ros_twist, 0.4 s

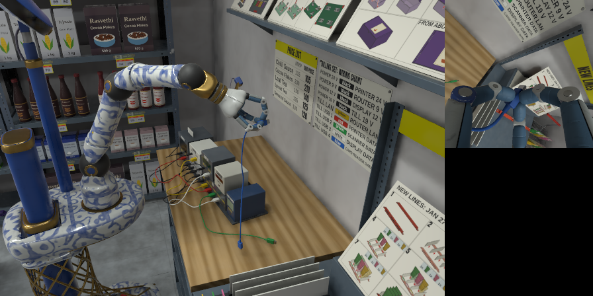R 527 -434 1371, 75 -33 -57, -9 -91 41, 9, tips 0 -15 133, 8 4 131, -11 7 133. Base. Camera -1 -1253 1790, 38 80 -46, 90 -44 -2

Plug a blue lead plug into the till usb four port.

twist: {linear: {x: 0.000, y: 0.000, z: -0.001}, angular: {x: 0.00, y: 0.00, z: 0.00}}
gripper: {position: 0.000}
thumb: {thumb_x: 0.000, thumb_y: 0.000, thumb_z: 0.000}
index: {index_x: 0.000, index_y: 0.000, index_z: 0.000}
middle: {middle_x: 0.000, middle_y: 0.000, middle_z: 0.000}
cmd_vel: {linear: {x: 0.000, y: 0.000}, angular: {z: 0.000}}
